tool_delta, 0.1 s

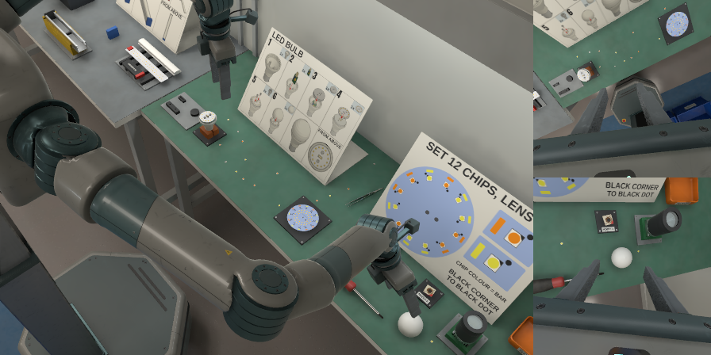R 321 1146 524, 39 92 -11, 40 -28 -88, 84. L -113 924 998, 0 100 1, 38 1 -93, 56. Base. Camera 1277, 0 79 61, 100 0 0

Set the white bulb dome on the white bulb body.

R502513522501504534500 L500500500500500500500 B500500500
